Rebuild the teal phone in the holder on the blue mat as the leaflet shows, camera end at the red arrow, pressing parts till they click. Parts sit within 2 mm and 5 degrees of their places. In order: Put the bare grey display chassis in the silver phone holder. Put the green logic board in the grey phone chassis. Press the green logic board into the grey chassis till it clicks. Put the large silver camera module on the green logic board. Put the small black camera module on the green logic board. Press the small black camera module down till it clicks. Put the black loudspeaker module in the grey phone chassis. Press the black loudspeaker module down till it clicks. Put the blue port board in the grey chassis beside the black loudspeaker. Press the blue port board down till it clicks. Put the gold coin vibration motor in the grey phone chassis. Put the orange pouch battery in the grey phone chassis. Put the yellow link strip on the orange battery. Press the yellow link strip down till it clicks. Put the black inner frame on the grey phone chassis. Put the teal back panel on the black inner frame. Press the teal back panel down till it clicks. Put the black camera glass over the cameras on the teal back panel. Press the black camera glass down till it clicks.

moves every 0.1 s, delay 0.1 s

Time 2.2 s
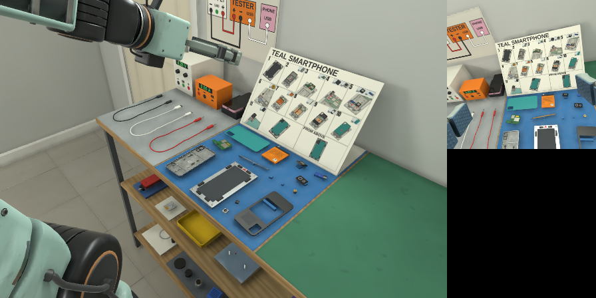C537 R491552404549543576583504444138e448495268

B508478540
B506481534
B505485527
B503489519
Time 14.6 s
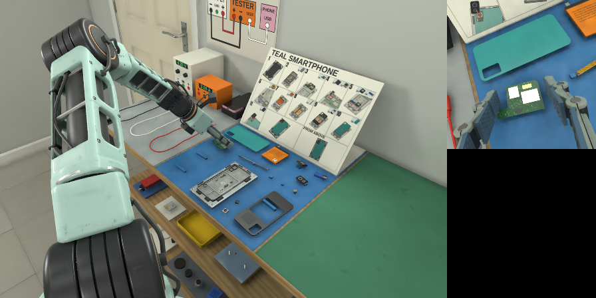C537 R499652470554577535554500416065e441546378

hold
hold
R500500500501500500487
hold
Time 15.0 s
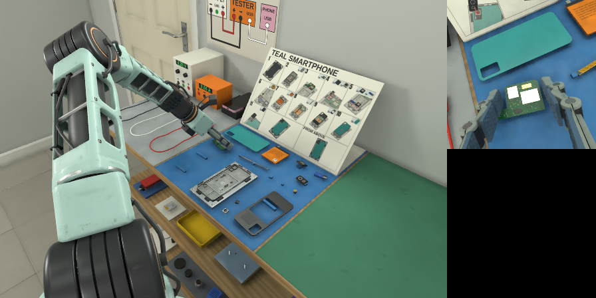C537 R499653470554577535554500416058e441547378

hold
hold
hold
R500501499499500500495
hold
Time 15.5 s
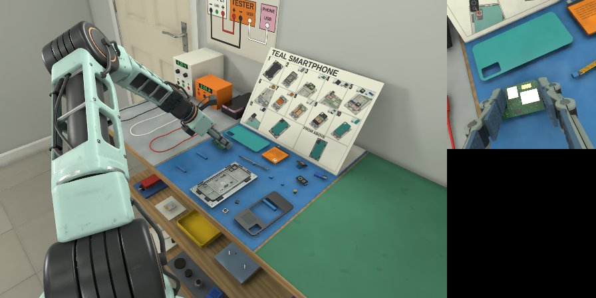C537 R499653470554576536554501416049e441547378

hold
R501493497
R502485494
R505477485500498500500
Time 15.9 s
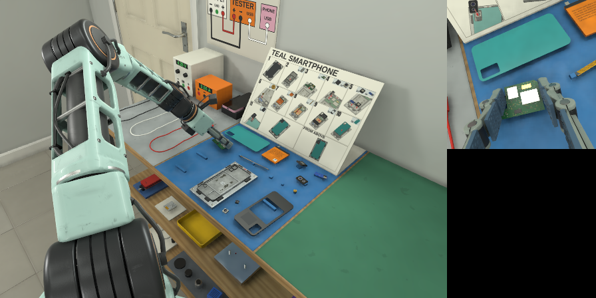C537 R500651469554577535554501416049e441546378

R508475474500497500500
R511479464500496500500
R512486459500495500500
R513493455500494499500
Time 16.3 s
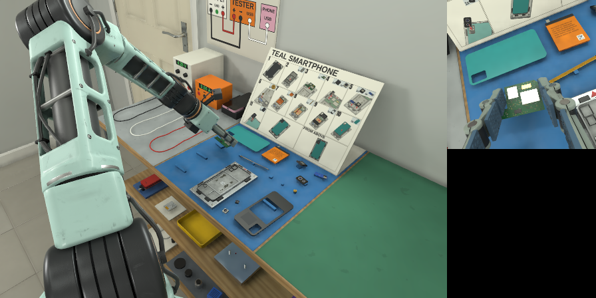C537 R503642457551576539559501419049e440533371

R513499455499494499500
R514505457499494500500
R513510460499494500500
R509516468
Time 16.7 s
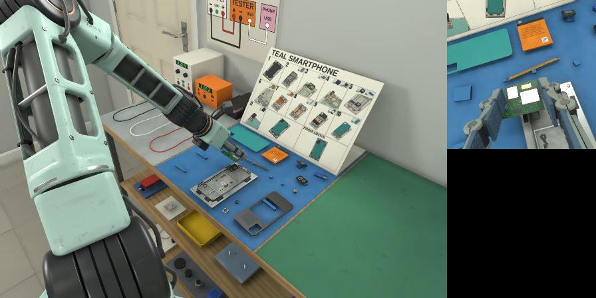C537 R509642438547576544567501426049e436525363

R507518477
R504516488500500500500
R502512495
R501507498
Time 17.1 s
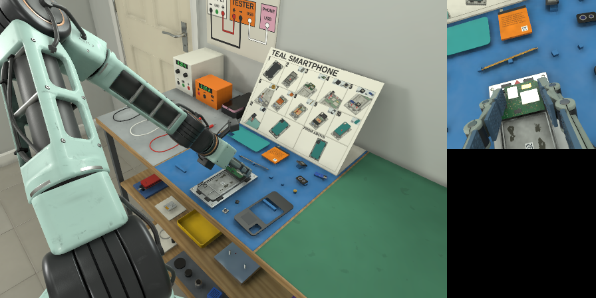C537 R511649429546576545569501427049e430531364

hold
hold
R499500500500500500515
R500500501500500500507e502498500
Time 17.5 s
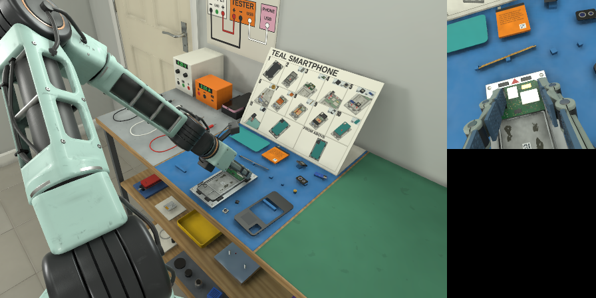C537 R512650429547576545569501427049e430532365

Re503498500
R500500500
hold
hold
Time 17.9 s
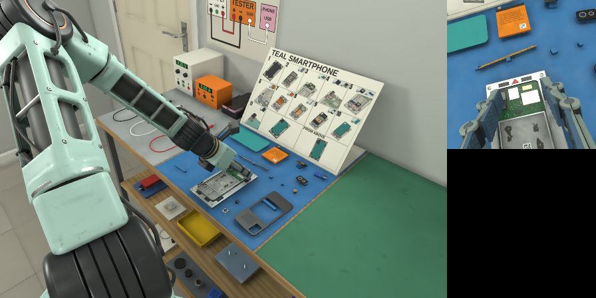C537 R512651429547576545569501427056e430532365

hold
R500499500
R500497500
R500498501
R500499502500500500460
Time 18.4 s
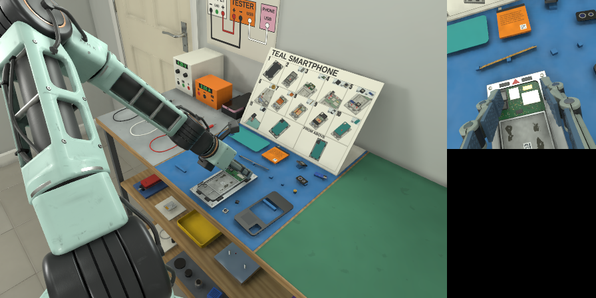C537 R511650429547576545569501427056e430531365

R500500502500500500460
R500501502500500500460
R500501501500500500460
R500501500500500500465
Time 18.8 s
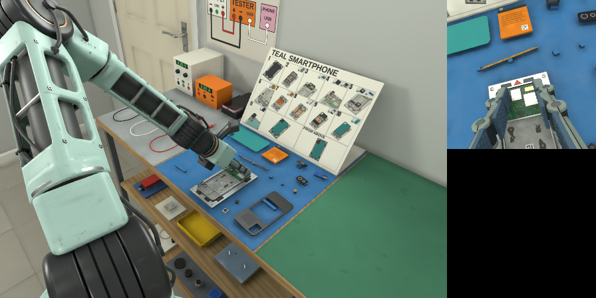C537 R511650430547576545569501427028e431531365

hold
R500501500
R500503500
R500505500
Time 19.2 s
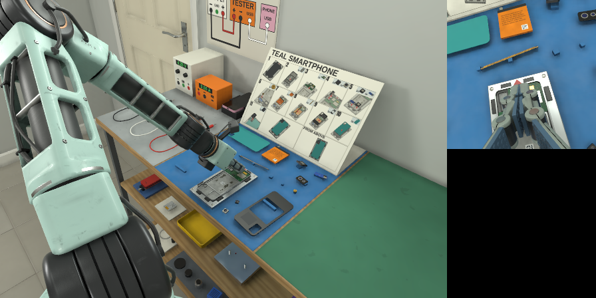C537 R511650430546576545569501427000e430532365

R500506500
R500505500
R500505500
R500504500499499500500
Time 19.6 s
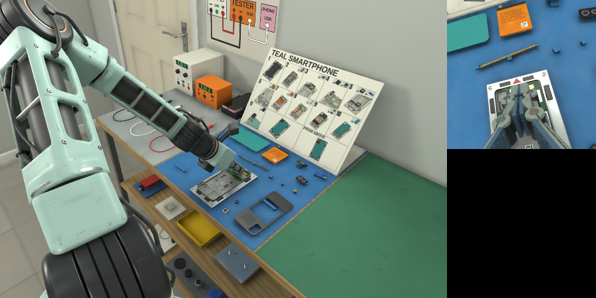C537 R511652430547576545568501427000e430534366

hold
hold
R499496497
R498488493499500501523
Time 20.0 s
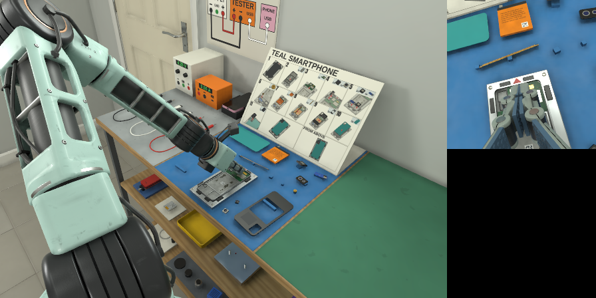C537 R511652429546576545569501428000e430534366

R494480481498498502500
R490478467497496503500
R487484458497495504500
R485492455496495504500
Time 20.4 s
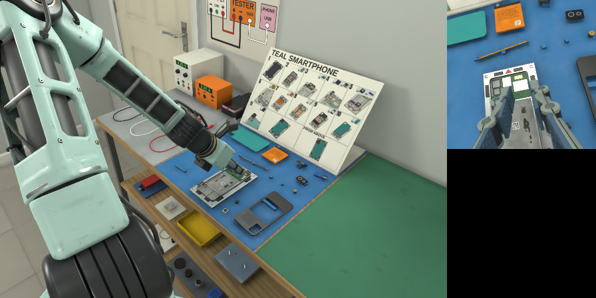C537 R508644419542579544572501430029e432523358

R485501454495495504500
R486508455495495504500
R490515464496496503500e498500500
R494519475e493511510
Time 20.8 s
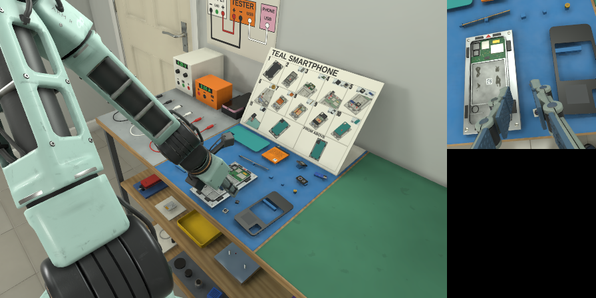C537 R502645399534584542577501436029e432514349

R498518487499499500500
R500514495499499500500
R500508499
hold
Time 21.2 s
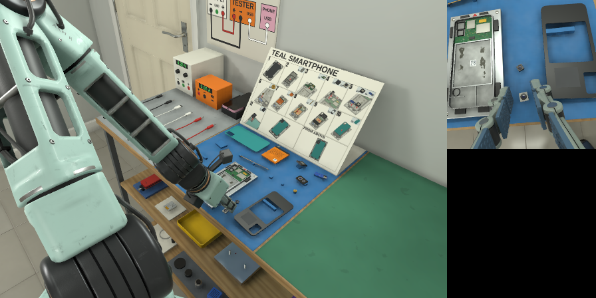C537 R501652394533585542578500438029e429520354

R500500500
hold
hold
R501504502500501500500
R502508503500502500492
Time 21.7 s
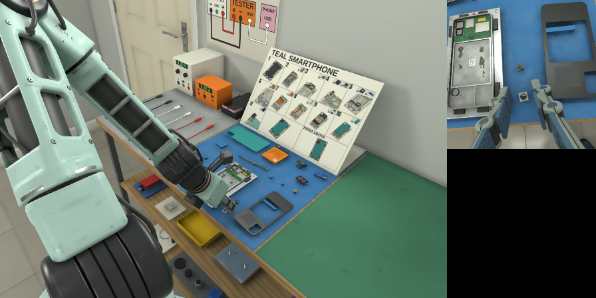C537 R501652394533585542578501437029e429520355

R502508503
R501505501
hold
hold
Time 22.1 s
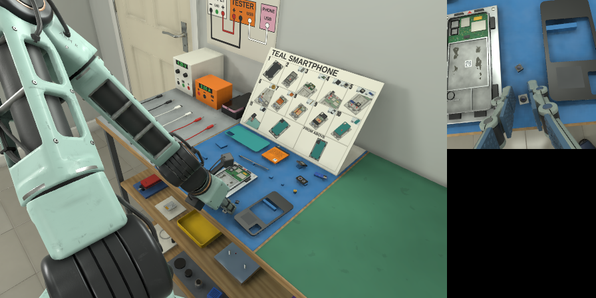C537 R501655395534585541577501436021e429524357

R500501500500500500488
hold
R499500500
hold
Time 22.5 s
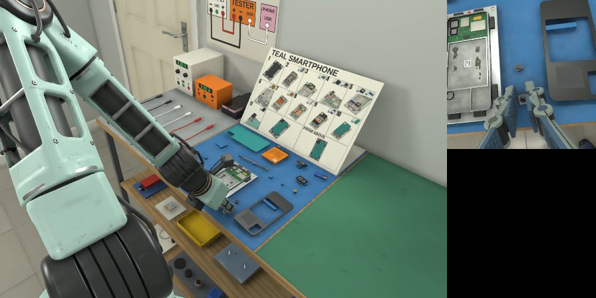C537 R501655395534585541577501436012e428524358

R500500500
R500500500500500500496
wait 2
R501493502
R501485505
R503478515500501500500
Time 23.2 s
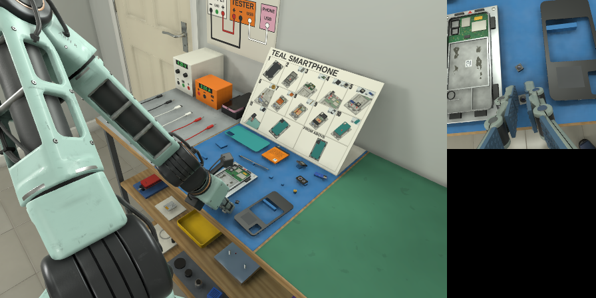C537 R501654396534585541577500436012e429523357

R505474527500503500500
R507478538500504500500
R507485543500505500500
R508492545500505500500
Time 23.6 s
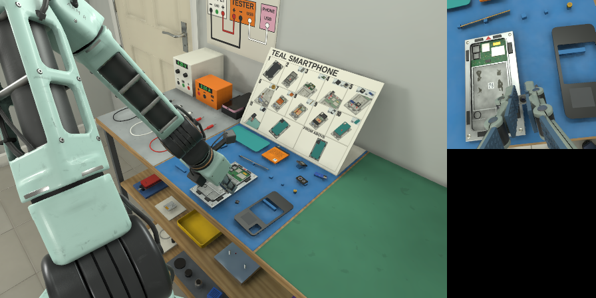C537 R503644406535585540575501433012e439512351

R508497546500505500500
R508503545501505500500
R507509543501505500500
R506514534
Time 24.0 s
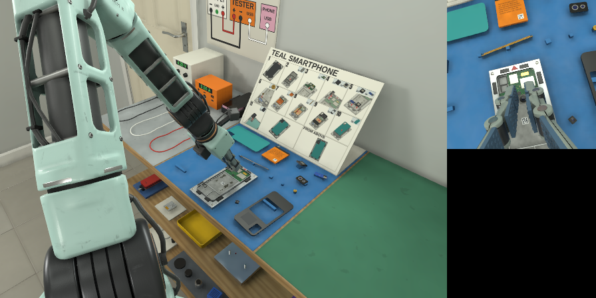C537 R507642426538585536569500427012e451513357

R504517524501501501500
R502516513
R500512505
R500506501
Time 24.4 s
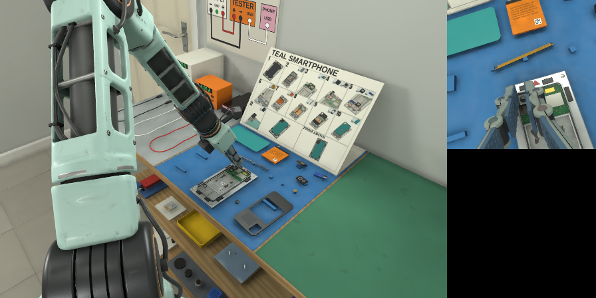C537 R509649438539585535566501425012e455521366

hold
hold
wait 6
R499500500499500500514
R499500500499500500507
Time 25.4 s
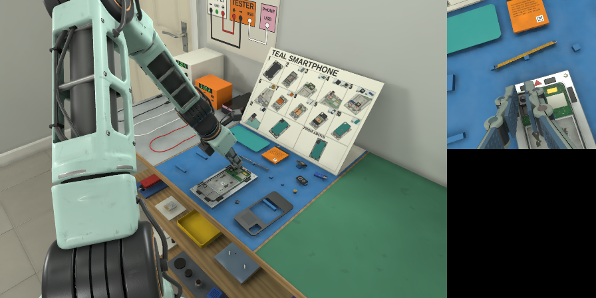C537 R509651438539585536567501425012e454522367

R500500500500500500500
hold
hold
hold
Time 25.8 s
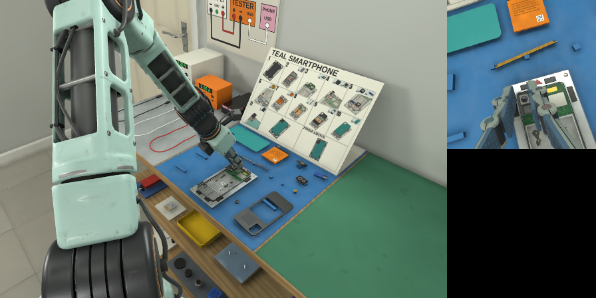C537 R509650438539585535567501425019e455522367

R500498500
R501496500
R501496500
R501498500500500500481
R500500500
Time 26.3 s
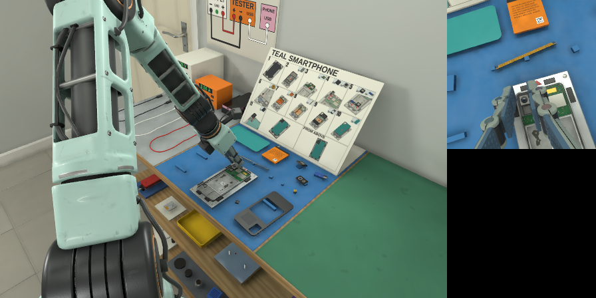C537 R509649438539585535567501425019e455521366

R500501500
R500503500
R500504500
R500504500500499500500
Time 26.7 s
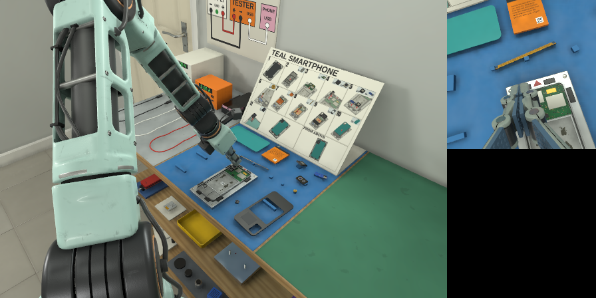C537 R509650438539585535567501425000e455521366

R500504500
hold
hold
hold
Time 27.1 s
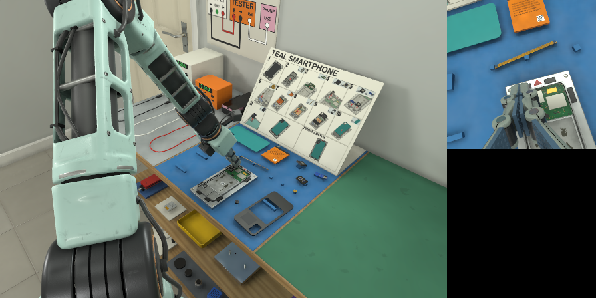C537 R509651438539585536567501426000e455522367

R500495498
R500488494500499500514
R500482484500495500500
R500481475501490499500
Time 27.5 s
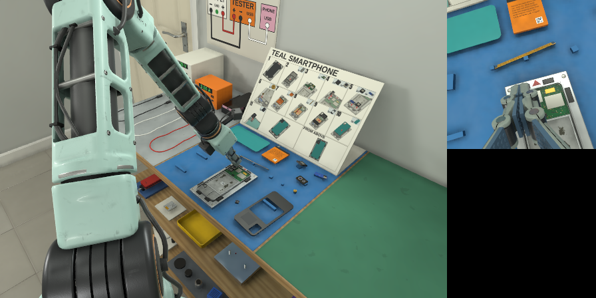C537 R509648437538585536568501426000e455520365

R500486468502486498500
R498492464502484498500e483489483
R499497462502484499500e487494488
R501501461502484499500e488500495
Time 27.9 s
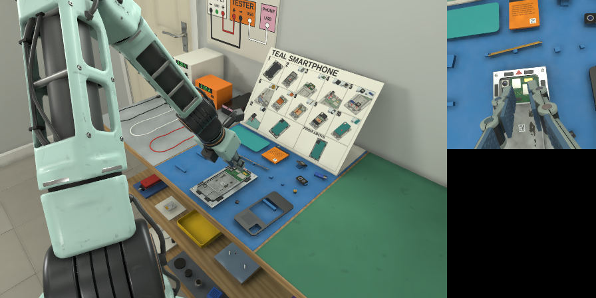C537 R509642423532583545581501441020e450513356

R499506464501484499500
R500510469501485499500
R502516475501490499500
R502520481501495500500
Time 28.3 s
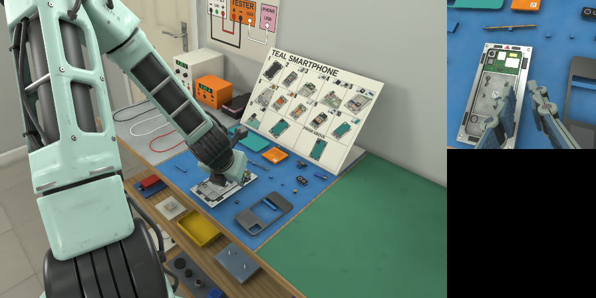C537 R509644408521581554593501462020e446515357

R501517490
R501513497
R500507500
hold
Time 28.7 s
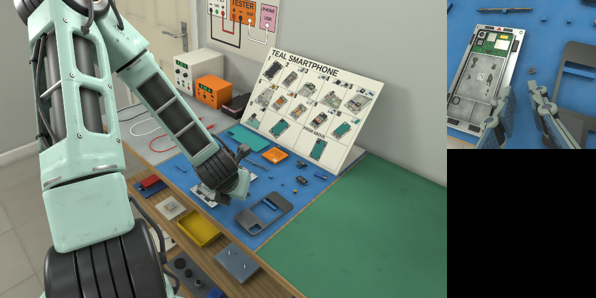C537 R509651402519581556594501467020e446523365

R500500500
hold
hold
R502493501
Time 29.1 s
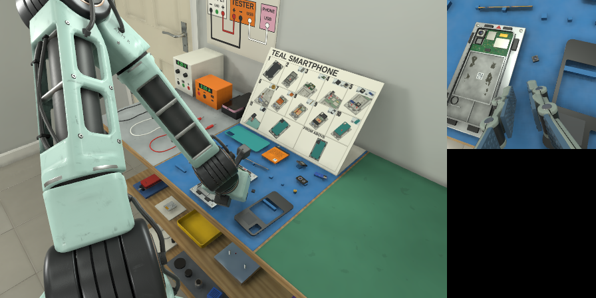C537 R509652402519581556594501466020e446523365

R505486504
R515485512500499500500
R524490520
R525501521
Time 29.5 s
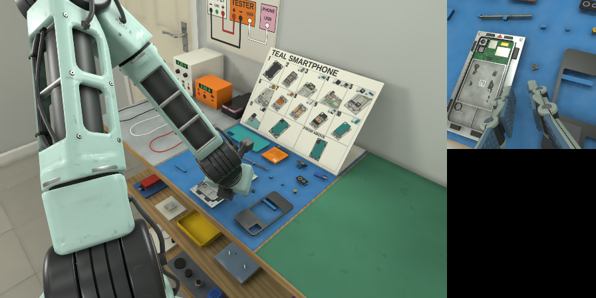C537 R512647405519581556594501467020e449519363

R519511517
R510514511
R505512506
hold
